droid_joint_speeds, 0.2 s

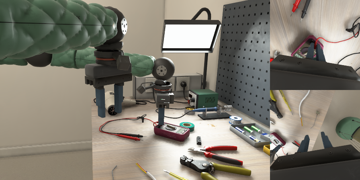R joints 95 29 -92 89 94 -91 120, 852 -53 195, 0 0 -100, -86 -51 0, 41. L joints 85 18 -91 43 89 -84 -168, 1072 203 48, 0 0 -100, 22 97 0, 9. Torso joints 610. Camera 810 -615 391, 18 95 -25, 98 -19 0

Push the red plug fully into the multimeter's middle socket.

[0.00, 0.00, 0.00, -0.01, 0.00, 0.00, -0.01, 0.63, -0.03, -0.01, 0.01, -0.03, -0.01, 0.02, -0.02, 1.00, -0.001]
